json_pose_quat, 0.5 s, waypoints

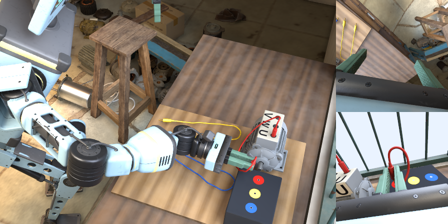R 741 -484 161, 89 -46 -7, -46 -89 0, 11. L 517 67 345, 0 0 -100, 0 100 0, 110. Base. Camera 437 -1160 1096, 7 69 -72, 99 -10 0
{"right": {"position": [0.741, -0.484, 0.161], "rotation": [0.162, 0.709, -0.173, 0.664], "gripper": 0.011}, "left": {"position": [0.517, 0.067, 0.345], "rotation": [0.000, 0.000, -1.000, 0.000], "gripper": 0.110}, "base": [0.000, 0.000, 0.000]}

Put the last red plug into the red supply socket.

{"right": {"position": [0.765, -0.498, 0.136], "rotation": [0.165, 0.691, -0.164, 0.685], "gripper": 0.000}}
